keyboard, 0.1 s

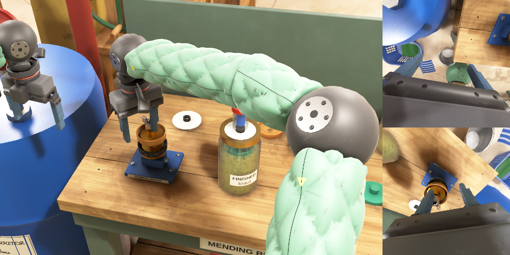R -142 713 854, -1 100 0, -86 0 -52, 61. L -384 687 877, 0 100 0, 93 0 -36, 110. Camera 1687, -2 64 77, 100 3 0

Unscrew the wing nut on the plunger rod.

R> w10 e3
